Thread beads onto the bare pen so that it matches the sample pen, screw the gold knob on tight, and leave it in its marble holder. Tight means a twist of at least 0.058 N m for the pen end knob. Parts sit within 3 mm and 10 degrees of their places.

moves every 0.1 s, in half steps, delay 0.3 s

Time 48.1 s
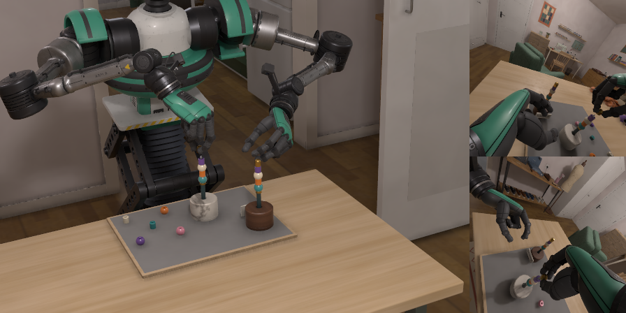C524 R470667650501600500589499455006t514535624i524556626m506554625r490542558l478541552e368642677 L498679665426548454447500585031t515476624i524430625m506430625r490460566l479461560e560659784

L446520472497498503500
L462514479
L479508488
hold
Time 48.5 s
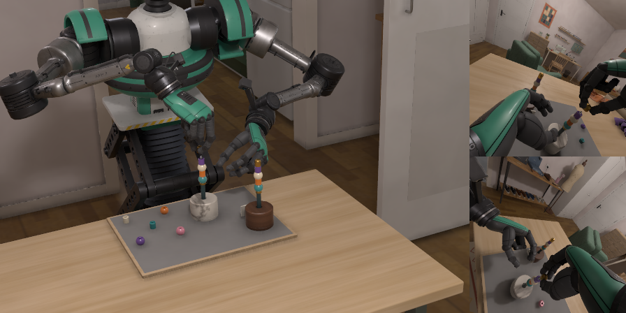C524 R470667650501600500589499455006t514535624i524556626m506554625r490542558l478541552e368642677 L484683657425544451445500584031t515476624i524430625m506430625r490460566l479461560e552672773

hold
hold
hold
R501504502 L490500497499500502500
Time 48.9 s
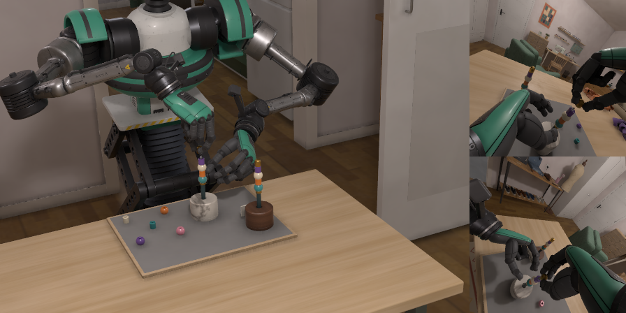C524 R470667650501600500589499455006t514535624i524556626m506554625r490542558l478541552e368642677 L478685654424543450445500584031t515476624i524430625m506430625r490460566l479461560e548676769

R503508503 L481496493
R503510503 L474496488
R501512502 L477496487
R499512502 L479500488
R500512500 L486502492
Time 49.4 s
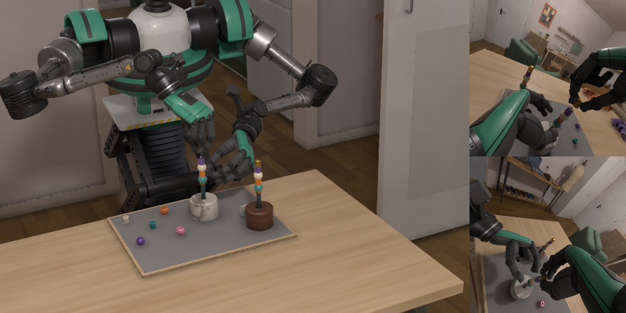C524 R470668650501600500589499455006t514535624i524556626m506554625r490542558l478541552e368642677 L476685653424542450445500584031t515476624i524430625m506430625r490460566l479461560e547677768

R500510500 L493502496
R500508500 L498502499
hold
hold
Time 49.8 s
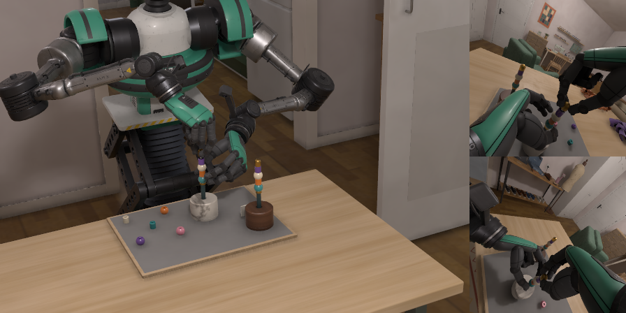C524 R470670650501600500589499455006t514535624i524556626m506554625r490542558l478541552e368643677 L472684651424542450445500584031t515476624i524430625m506430625r490460566l479461560e545678764

Rt502512497i498491497m500496498r500500499 Lt500496500i500504500m500505500
Rt502514495i498490496m500495497l500500499
Rt502515495 Li500504500m500505500
Ri498490496r499501499 Lt500497500i500504500m500505500
Rt503512497i498491497m500496499 Lt500497500i500504500m500505500
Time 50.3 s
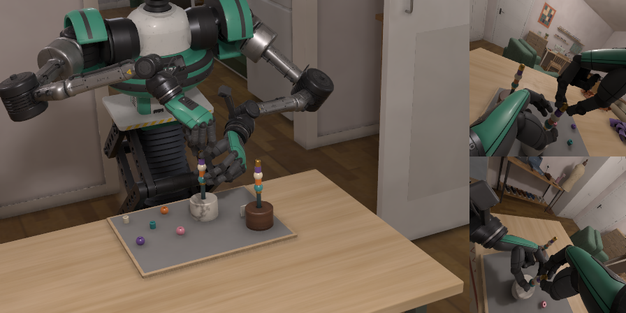C524 R471670650501600500589499455005t514535624i524556626m506554625r490542558l478541552e368644677 L472684650424542450445500584029t515476624i524431625m506431625r490460566l479461560e544678764

Rt503510497i498492497m500497499r500501499 Li500505500m500505500
Lt499497500i500505500m500505500
Lt499497500i500505500m500501500
Lt500496500i500505500
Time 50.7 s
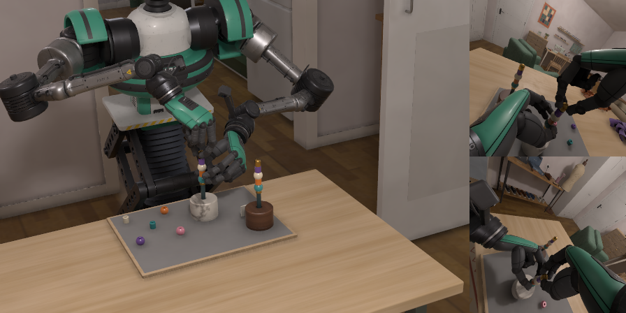C524 R471670650501600500589499455005t514535624i525555626m506554625r490543557l478541551e368644677 L472684650424542450445500584019t516471624i524437625m506438625r490460566l479461560e544678764

Lt500501500i500505500m500499499
Li500505500
Lt500495499i499502499m500504499
Lt501488497i498504497m500506498r500500497l500499498
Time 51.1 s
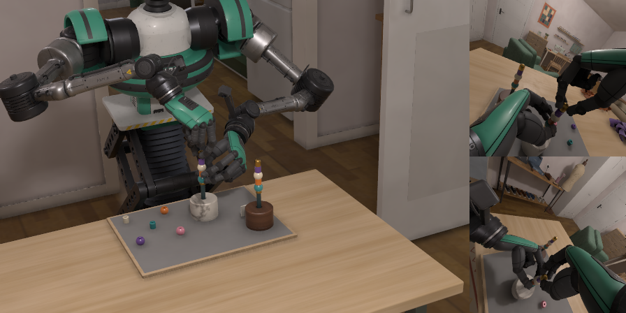C524 R471670650501600500589499455005t514535624i525555626m506554625r490543556l478541551e368644677 L472684650424542450445500584013t515469624i524443625m506440626r490460566l479461560e544678764

Lt501484496i498506497m500508498l501500497
R500504500500524500500 Lt501486496r500500497l501499497
R499504502499566502500 Lm499507497r500500497l501499498
R499504502499600502500t504512496e532482488 Lt501490497m499506497r500500497l501500498
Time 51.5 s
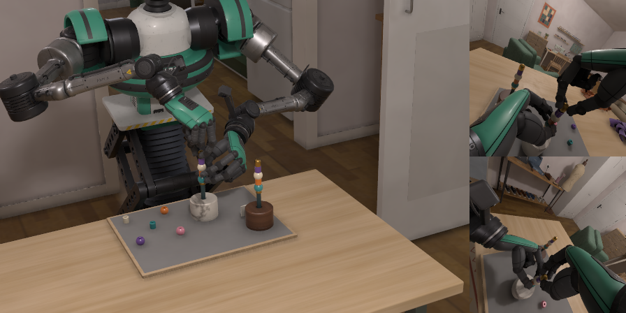C524 R471670650501600500589499455005t514535624i525555626m506554625r490543556l478541551e368644677 L472684650424542450445500584010t515468624i524444625m506441625r490460565l478461559e544678764

R499502502500614500500t505513496i497492497m500496498 Lt501492498i499505499m499505498r500500497l500500498
R500502500500616500500t505514496i497491497 Li499504498r500499497l500500498
R502504501500618500500t504515495i497490496e596486484 Lr500499497l500500498
R501504502501618502500e601458489 Lt501491497l500499498
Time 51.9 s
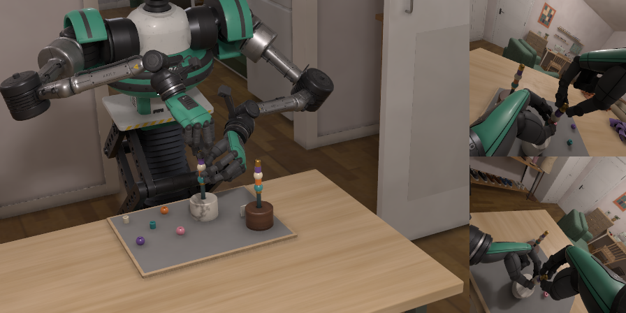C524 R470671650500600500566500425005t514535624i525555626m506554625r490543556l478541551e371642676 L472684650424542450445500584009t515467624i524445625m506442625r490460561l479460556e544678764

R501504502501616502500t504515495m499496498e599428497
R501504502501616504500e598414507 Lt501489496i499505498m500506497r500499499l500499498
R500504500501616504500e599408518 Lt501491498i499504499m500505498r500499499
R500504500501616502500e596408529 Lr500499499l500499499
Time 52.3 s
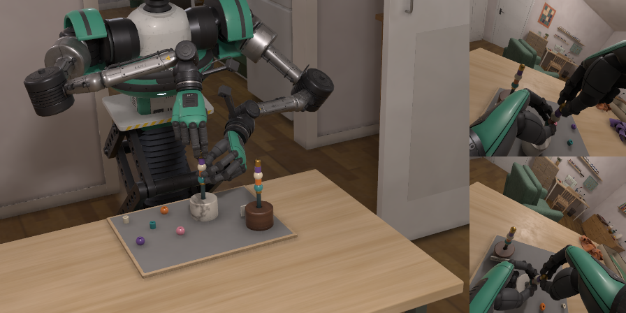C524 R470671650502600501492501400005t514535624i524555626m507554625r490543556l478541551e387638673 L472684650424542450445500583009t515467624i524444625m506441625r490459558l478460553e544678764

R500504500501618502500e595418539 Lr499499499
R500504500501618502500e589438544 Lt500490497i499506498m500506497r499499499
R500506500501616502500e585462543 Lt500491497i499505498m500505497r500499499
R502504501502592501500e563480535 Le501496498
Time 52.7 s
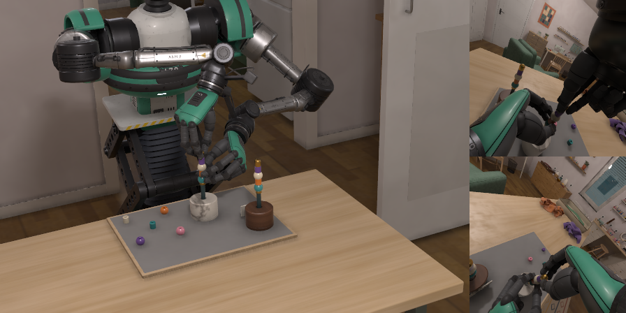C524 R470671651501600500423501436004t514535624i524555626m506554624r490543556l478541551e405621676 L472684650424542450445500583009t515467624i524444625m506441625r490458557l478458551e544678764

R502502499501550498500 Lt500490497m500506497
R500504500 Lt501491498i499504499m500505499
Lt500491497m500505498
hold
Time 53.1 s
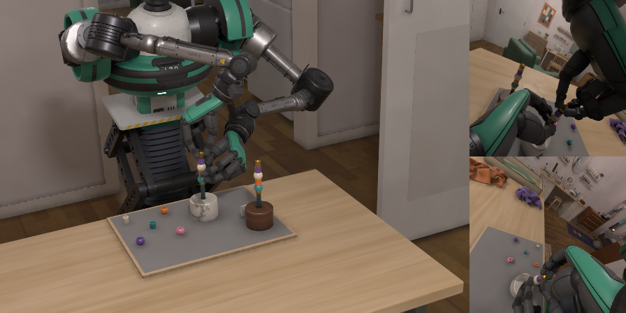C524 R470670651500600500400500507004t514535624i524555626m506554624r490543556l478541551e422612685 L472684650424542450445500584009t515467624i523444625m506442624r490457556l478458551e544678764

Rt505513496i498491497
R500504500502496501500t502506499i499496499m500498500
R500504500502490501500t500499500i500500499m500501500
R500504500500474500500i500501500
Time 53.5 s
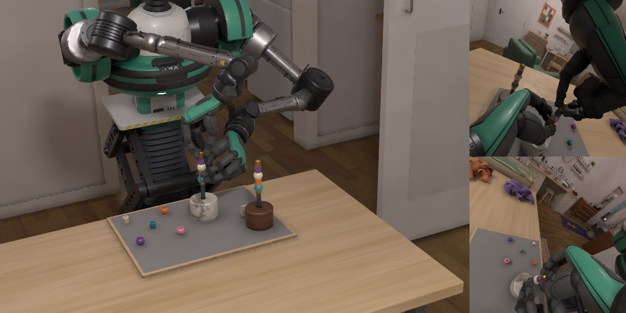C524 R470670651501600500401501513004t514535624i524555626m506554624r490543556l478541551e422612685 L472684650424542450445500584009t515467624i523444625m507442625r490457556l478458551e544678764

R500504500500456500500t500499500i500502500m500502500
R500504500500432500500t500498500i500502500m500503500e468464501
R500504500500406500500t500496500i499503500m500505500
R498502501498390499500t501495499i499508499m500510500r500498503l500499501e432450497
